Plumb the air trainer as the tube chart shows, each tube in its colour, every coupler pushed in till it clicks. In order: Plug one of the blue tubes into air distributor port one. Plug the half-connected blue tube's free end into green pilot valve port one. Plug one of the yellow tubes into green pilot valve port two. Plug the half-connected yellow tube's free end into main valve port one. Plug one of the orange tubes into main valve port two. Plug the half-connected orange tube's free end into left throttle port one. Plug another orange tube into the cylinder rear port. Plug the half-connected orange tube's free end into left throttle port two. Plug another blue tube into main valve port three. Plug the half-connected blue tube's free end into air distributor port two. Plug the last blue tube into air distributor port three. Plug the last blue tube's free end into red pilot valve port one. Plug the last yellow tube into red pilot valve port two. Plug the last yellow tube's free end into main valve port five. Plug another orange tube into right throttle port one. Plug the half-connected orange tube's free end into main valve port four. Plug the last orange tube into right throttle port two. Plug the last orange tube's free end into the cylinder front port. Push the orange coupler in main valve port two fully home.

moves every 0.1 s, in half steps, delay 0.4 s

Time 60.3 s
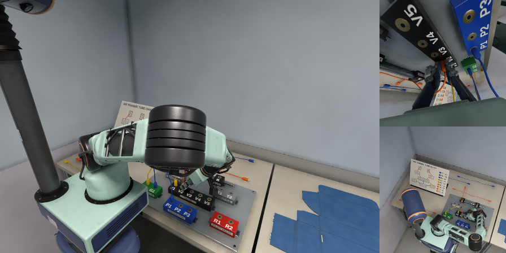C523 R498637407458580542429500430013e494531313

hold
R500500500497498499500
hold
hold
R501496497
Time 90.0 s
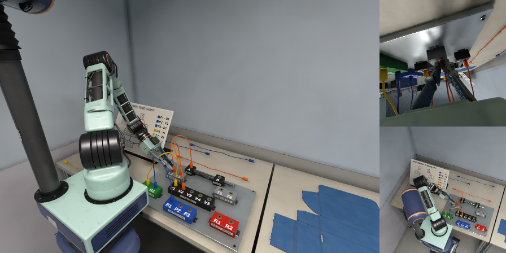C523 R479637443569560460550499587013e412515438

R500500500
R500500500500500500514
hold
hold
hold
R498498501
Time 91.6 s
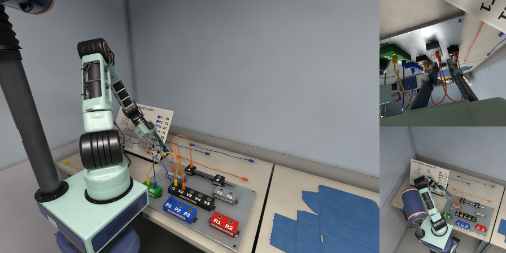C523 R470616457564568464550499587028e417502426

R501412584510500518500
R504416582510500518500
R507428578511500519500
R510440579512500521500
R513452577514500522500
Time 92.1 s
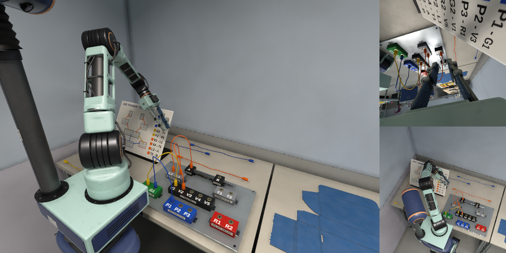C523 R469590480552580470550500587028e425497421

R515466576516500525500
R522482581519500531500
R530502588523500538518
R539536588526500547500
R541566587532500553500
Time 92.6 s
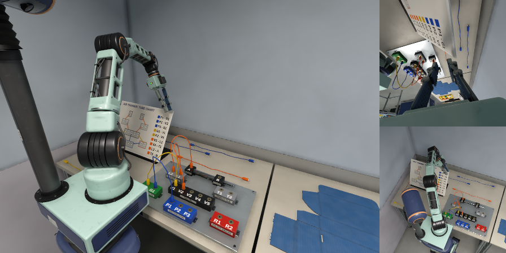C523 R471574501534592480550500586028e433501428

R530588584534500557500
R510600579535500559500
R482604571535500556500
R458604564533502552500
R433598553528502546500
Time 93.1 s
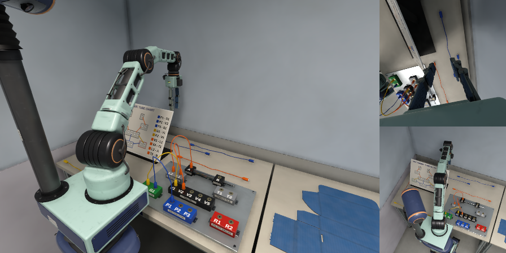C523 R480586524490599504550501586046e456515438

R418596545525500541500
R414592538525502537500
R414594534522502536500
R424596528516502530500
R437598523514502525500
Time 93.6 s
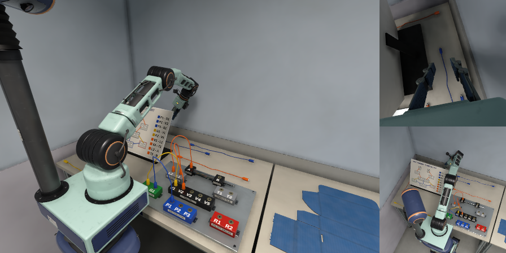C523 R467612540448580529550501587046e473530442

R461578512509500516500
R481552503506500506500
R493526499
hold
hold
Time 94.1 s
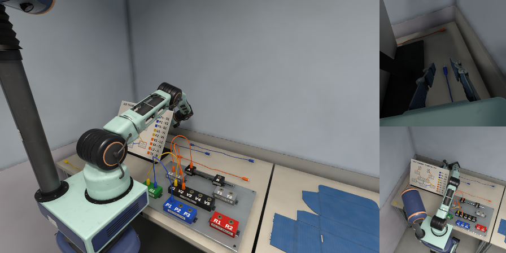C523 R449636548430560539550501587046e479549446

R500502500
R500502500498500501482
R497506499
R496512500501502502500
R495522503
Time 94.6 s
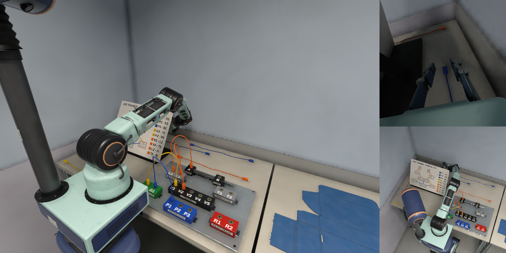C523 R448639548430559541550500587046e479551446

R496530502
R498534501
R500534500
R500526500
R498518501500500500479
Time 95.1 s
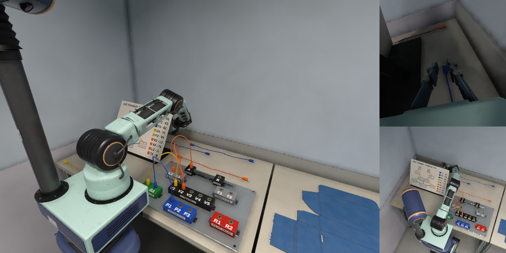C523 R448643548430558541551500586028e480555447

hold
hold
hold
hold
hold
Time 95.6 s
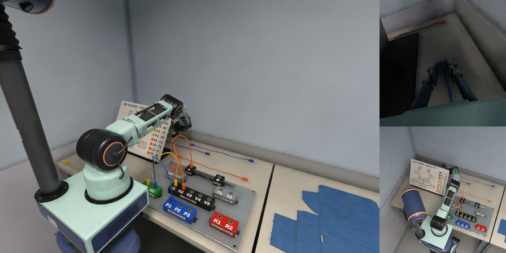C523 R447649548429558541550501586017e479560448

R503502501
R503486501
R504462498
R511436491499502498500
R527422483
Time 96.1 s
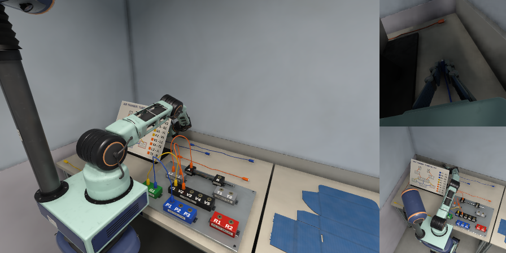C523 R447649548430558541551501586013e479560448

R553414471498504496500
R571412459496504497500e528422451
R581408453496506497500
R582410450495506496500
R582412450494506494500
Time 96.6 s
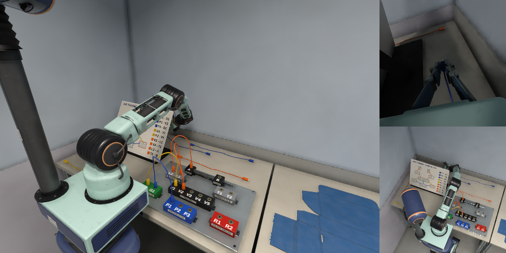C523 R453632544432560543553500585013e482543442

R583412447494506494500
R585418444493508492500
R584426437489510488500
R587432429486514483500
R584440424481516478500
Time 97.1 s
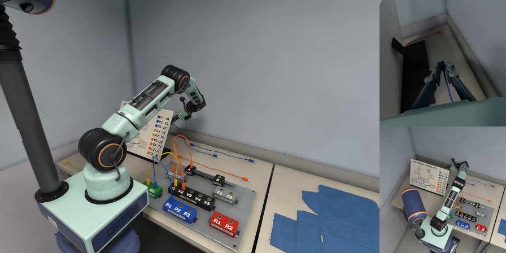C523 R476607531438565545559500581013e486523427

R584450417475518475500
R583460411470520471500
R581474403464522467500
R579484395457524464500
R572496387453528464500
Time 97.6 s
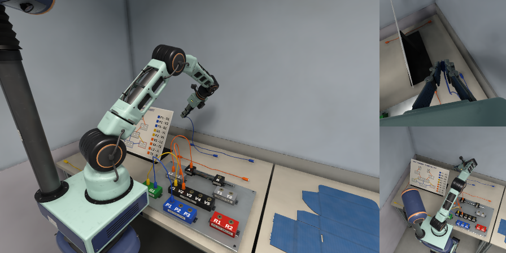C523 R499590511457580542570500572013e480505414

R564504385449534466500
R551514381450538471500
R535524378450540475500
R517536374451544481500
R503544377456548486500
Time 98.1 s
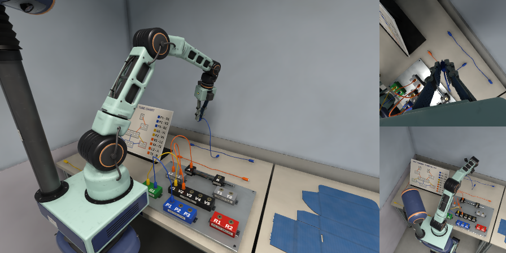C523 R519586481492599513586500551013e467495409

R488552379459550493500
R476558383464550497500
R466564389468550500500e509512516
R460568394473548501500
R460570399477548504500
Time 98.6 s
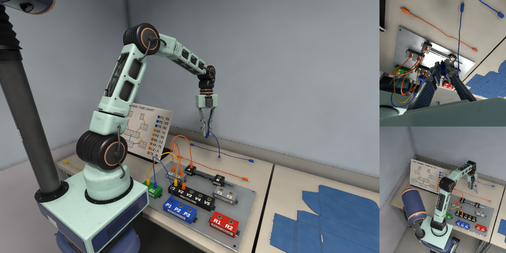C523 R522596448503596472599500511013e461494412

R459576401478548505500
R467578415481540506500
R470580430486532508500
R481562458491520505500
R491542480496510502500
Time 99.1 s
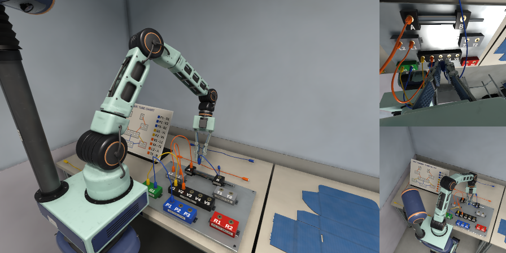C523 R512615419483586452594499466013e465499417

R497520495
R499506498500500500500
R500500500
hold
hold
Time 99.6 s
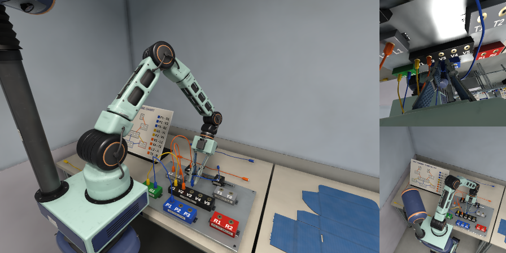C523 R507629408471581449587500450013e473507423

R500506500
R501514497
R501516497
R500516500
R498516501
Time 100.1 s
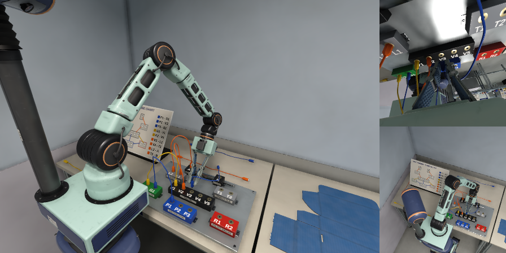C523 R507630408471581449587500450013e473507423

R500514500
R500512500
R500510500
R501512502
R501516502
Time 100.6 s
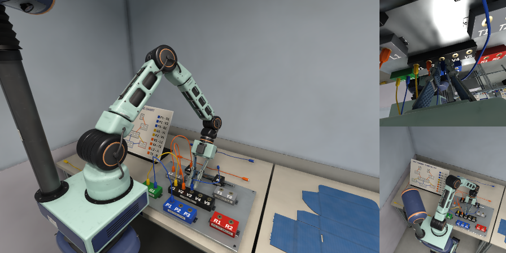C523 R507634408471581449587500450013e474510425

R503520501
R502522499
R500518500
R502514499
R503506501
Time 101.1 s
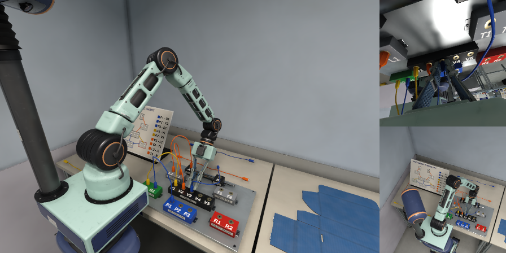C523 R507637408470580449587500450013e476512426

R502500499
R502498499
hold
hold
hold
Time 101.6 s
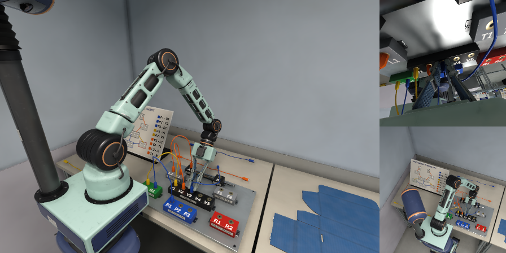C523 R507637408470581449587500450013e475512426

R503498501499500498514
hold
hold
hold
hold
hold
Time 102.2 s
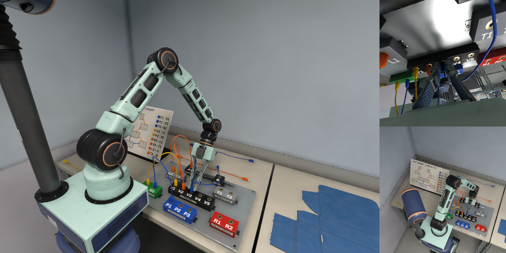C523 R507637408471581449586499450016e475511426

R502492504
R507476512
R514458525502500499500e496482484
R521444534504498498500
R537450539517494493500
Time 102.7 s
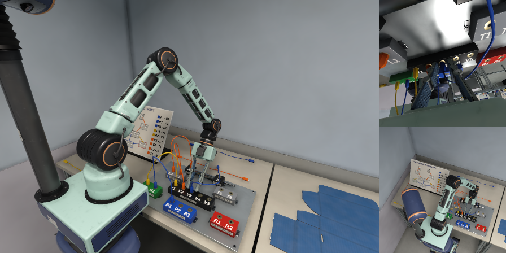C523 R507636408471581449587499450028e475511426

R555480542534488483500
R567502547549482477518
R568510556557480475500
R565508572560478476500
R558500589561478478500
